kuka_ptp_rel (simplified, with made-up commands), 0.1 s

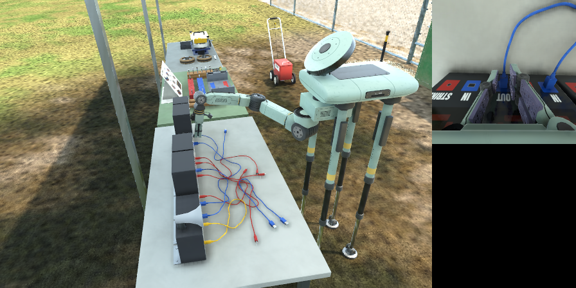R joints 62 98 -79 69 93 -94 7, 816 -280 884, 16 1 -99, -2 100 0, 22. Torso joints 571. Base. Camera 831 1345 1808, -7 -85 -53, -99 12 -7

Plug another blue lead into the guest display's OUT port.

GRIP(25.9)
